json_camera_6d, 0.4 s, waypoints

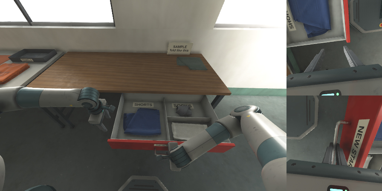R 164 387 691, 1 47 88, 3 -88 47, 12. L -223 168 645, 1 61 79, -4 79 -61, 72. Base. Head 2 46. Camera 1445, 0 -69 -72
{"right": {"position": [0.164, 0.387, 0.691], "rotation": [-0.999, -0.023, 0.027, 0.033, -0.882, 0.470], "gripper": 0.012}, "left": {"position": [-0.223, 0.168, 0.645], "rotation": [0.999, 0.028, -0.028, -0.039, 0.790, -0.612], "gripper": 0.072}, "base": [0.000, 0.000, 0.000], "head": [0.035, 0.803]}

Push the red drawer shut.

{"right": {"position": [0.164, 0.373, 0.705], "rotation": [-0.999, -0.028, 0.028, 0.038, -0.880, 0.473], "gripper": 0.008}, "left": {"position": [-0.223, 0.168, 0.645], "rotation": [0.999, 0.032, -0.027, -0.041, 0.789, -0.612], "gripper": 0.072}, "base": [0.000, 0.000, 0.000], "head": [0.038, 0.804]}
